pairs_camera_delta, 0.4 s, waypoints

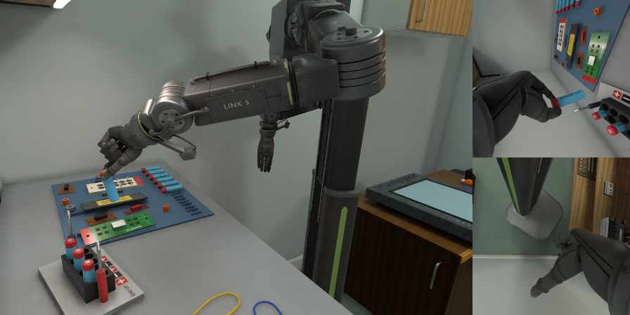R 132 11 1345, -1 57 82, -8 82 -57, 81, tips 13 -10 103, 18 89 104, 3 90 105, -11 90 102, -24 88 86. L -249 28 613, -65 76 -7, 43 29 -86, 6, tips 12 -25 105, 13 -51 105, 5 -37 55, -9 -35 49, -18 -34 45. Base. Camera 1285, 3 -95 -31

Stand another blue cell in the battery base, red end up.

R: position x=+0 y=+0 z=+0 rotation rx=+0.0 ry=+0.0 rz=+0.1 thumb thumb_x=+0 thumb_y=+0 thumb_z=+0 | L: position x=-11 y=+53 z=-50 rotation rx=-6.6 ry=-3.4 rz=+13.4 grip=-6 thumb thumb_x=+1 thumb_y=-12 thumb_z=-3 index index_x=+1 index_y=+11 index_z=-3 middle middle_x=+0 middle_y=-1 middle_z=-1 ring ring_x=+0 ring_y=+0 ring_z=+0 little little_x=+0 little_y=+0 little_z=-1 | base forward=+0 left=+0 turn_left=+0.0
